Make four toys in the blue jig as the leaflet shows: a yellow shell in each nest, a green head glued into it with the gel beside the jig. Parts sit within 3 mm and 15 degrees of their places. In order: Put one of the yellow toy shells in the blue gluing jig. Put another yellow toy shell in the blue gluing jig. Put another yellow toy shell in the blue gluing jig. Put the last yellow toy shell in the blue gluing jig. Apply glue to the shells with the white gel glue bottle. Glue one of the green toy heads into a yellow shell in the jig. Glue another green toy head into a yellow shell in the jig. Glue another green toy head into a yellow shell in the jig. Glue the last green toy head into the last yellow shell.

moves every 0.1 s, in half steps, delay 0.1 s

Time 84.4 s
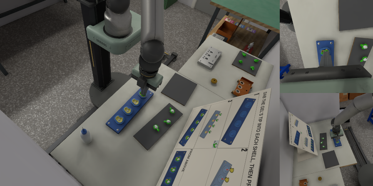C554 R521646357500600500583500444000e509525421

R531470484500510500540
R557478469500520500540
R577492455500526500529
R587500450500528500500
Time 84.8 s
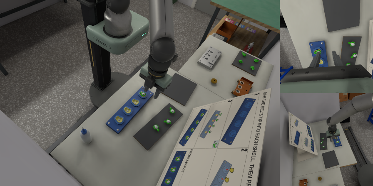C554 R533642350500600500574500433041e515527419

R586502452500530500500e558540474
R574508459500530500500
R562514468500528500500
R534516479498522499500
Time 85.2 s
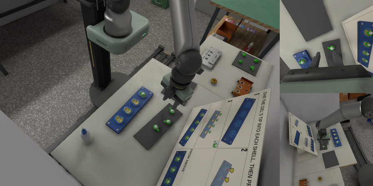C554 R549643341500600501557501418041e526536413

R514514492498514499500
R503508499
R500504500500502500500
hold
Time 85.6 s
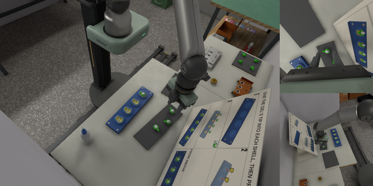C554 R551645340500600500551500414041e528538412

R500500500
hold
R500508500500504500500
R498516499500510500500
R497524501500512500500
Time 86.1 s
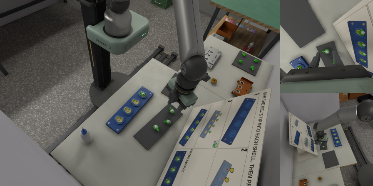C554 R551647340500600500549500413041e528539412

R497526501500512500500
R498518499500508500500
R500510500
hold
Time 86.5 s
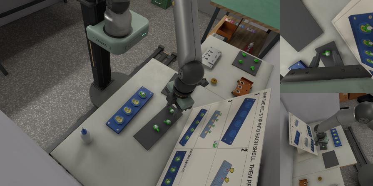C554 R551651340500600500543500410041e529540410

hold
R501500498500500500482
hold
hold
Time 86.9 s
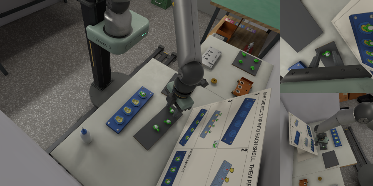C554 R551651340500600500543500410029e530541410

hold
R500500500500500500493
R500500500500500500504
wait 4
R500490500
R497480501
R494468501500498500500
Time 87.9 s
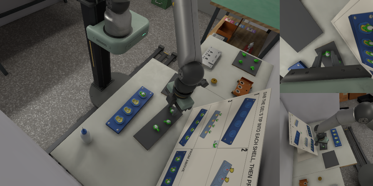C554 R551650339500600500543500410029e529540411

R487462502500496500500
R464466506500490500500
R435478514500482500500
R413488519500474500500
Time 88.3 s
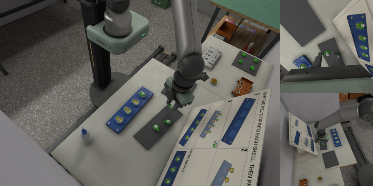C554 R545643341500600500548500412029e523534414

R400496521500470500500e450470512
R396500521502470501500e452474510
R400504518502470501500e451478507
R421512515500470500500
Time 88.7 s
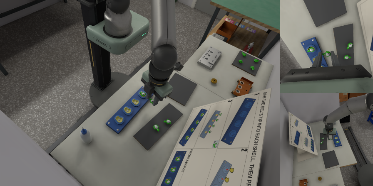C554 R523642345500600500567500425029e511528416

R446518512500472500500
R472518507500478500500
R490518501500486500500
hold
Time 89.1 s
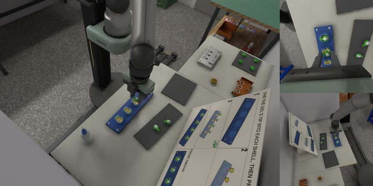C554 R513645347500600500579500439029e507527415

R500504500
hold
hold
R500504500
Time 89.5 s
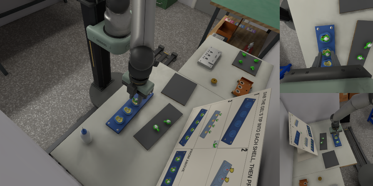C554 R512647347500600500580500440029e507528415

R499508502
R497510501
R498510499
R500508500
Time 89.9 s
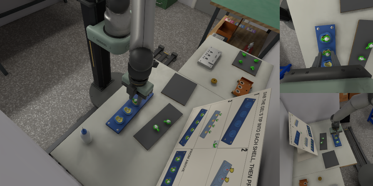C554 R512648347500600500580500440029e507528414

R502506501
R500504500
R500502500
hold
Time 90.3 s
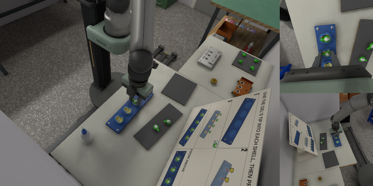C554 R512649347500600500580500440029e507529413

hold
R500500500500498500512
hold
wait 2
R502492497
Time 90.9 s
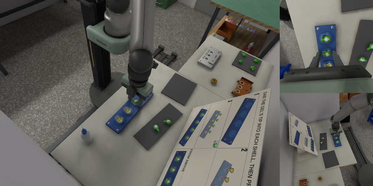C554 R512649348500600500581500441041e507529413

R506480494
R508478495500500500460
hold
hold
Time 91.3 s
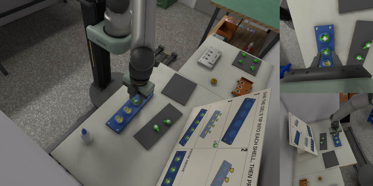C554 R513646347500600500581500441005e507528415

hold
R500502500
R500506500
R500510500
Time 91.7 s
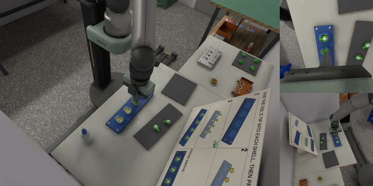C554 R513647347500600500581500441000e507528414

R500512500
R500510500
hold
hold
hold
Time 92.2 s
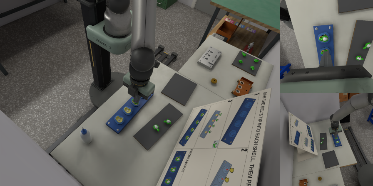C554 R513647346500600500581500441000e507528414

hold
hold
hold
R499508502
hold
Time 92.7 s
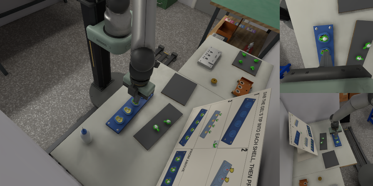C554 R513647346500600500581500441000e507528414

hold
hold
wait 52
R499500502
R501490498502502501500
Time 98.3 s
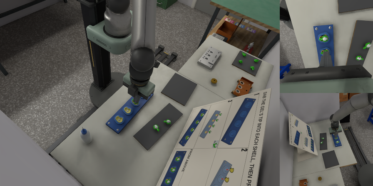C554 R513647347500600500581500441000e507528414

R510478487500506500500
R522470471500510500540
R539478449500518500540
R554492427500524500540
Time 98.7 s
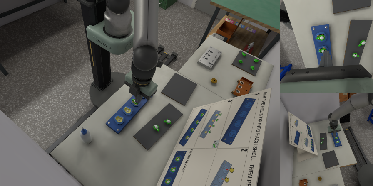C554 R517642342500600500577500436015e510530412

R561500420500526500511e547552454
R558502421500528500500
R551508433500528500500
R539514449500526500500
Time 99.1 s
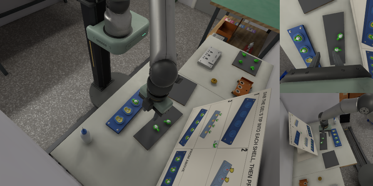C554 R529642325500600501562501421041e519542402

R522516471498518499500
R509516489497512501500
hold
R500502500500502500500
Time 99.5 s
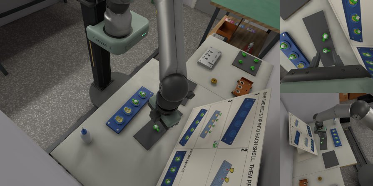C554 R534645319500600500551500414041e521546399

hold
hold
R500510500
R500518500
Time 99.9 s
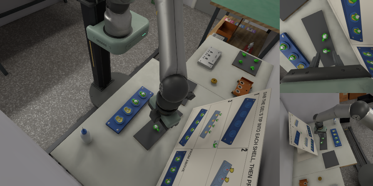C554 R533645319500600500551500414041e521547399

R500524500
R497524501
R498518499
R500508500
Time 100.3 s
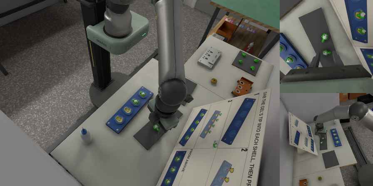C554 R533651319500600500551501414041e521548397

R502504501
hold
hold
R500500500500500500481
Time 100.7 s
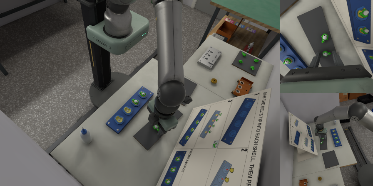C554 R533651319500600500551500414041e522549397

hold
hold
hold
hold
R500500500500500500493
R500500500500500500504
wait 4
R500492500
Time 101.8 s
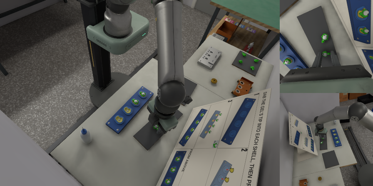C554 R533651319500600500551500414029e522549397

R500480500
R497466501500502500500
R496460502500510500500
R486466508500530500500
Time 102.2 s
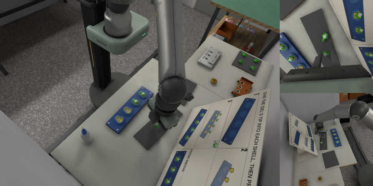C554 R533645320500600500548500412029e521546399

R474478515500552500500
R466488521500570500500
R459496524500582500500e512484522
R458500526500586500500e515488521
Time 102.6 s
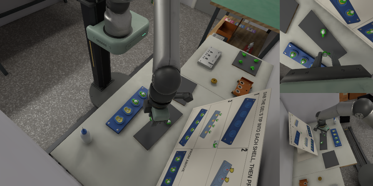C554 R526642324500600500499500400029e522541404

R458500526500588500500
R457500525502590501500
R457500525502592501500
R457502525500590500500
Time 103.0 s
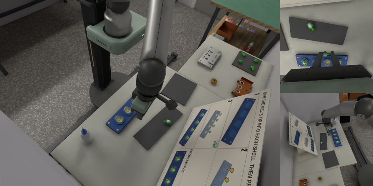C554 R516642330500600500435500424029e524539408

R458500526500588500500e516496517
R459500524500588500500
R463502522502588501500
R471506517502586501500
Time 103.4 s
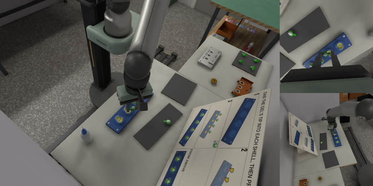C554 R507642335500600500401500483029e526538411

R481514512500584500500
R491518506500584500500e533522497
R497518501500578500500e535528496
R500516500499558502500
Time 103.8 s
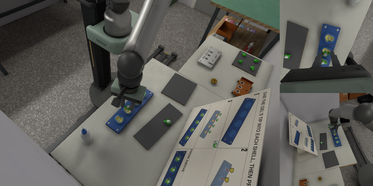C554 R505645337500600500411500545029e533543411

R500510500500534500500
R500504500500516500500
hold
hold
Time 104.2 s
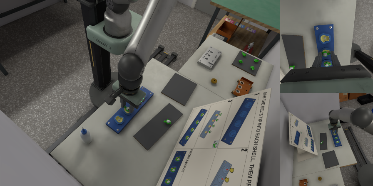C554 R505647337500600500419500559029e535544410

R500504500500500500500
R499508502
R499510502
R499510502
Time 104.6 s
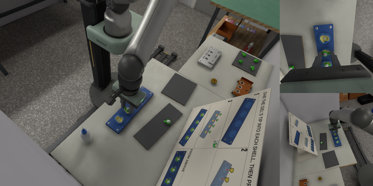C554 R504648337500600500419500559029e535545410

R500508500
R500506500
hold
hold
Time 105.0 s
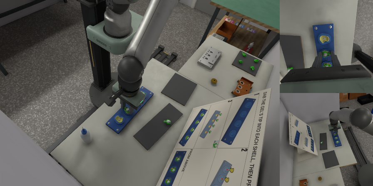C554 R504649337500600500419500559029e535545409

hold
R500500500500500500512
hold
hold
hold
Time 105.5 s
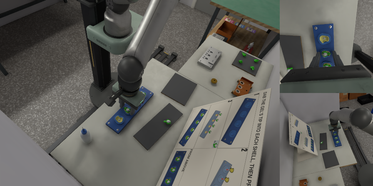C554 R504649337500600500419500559041e535545409

R503492499
R506480494
R506478494500500500460
hold
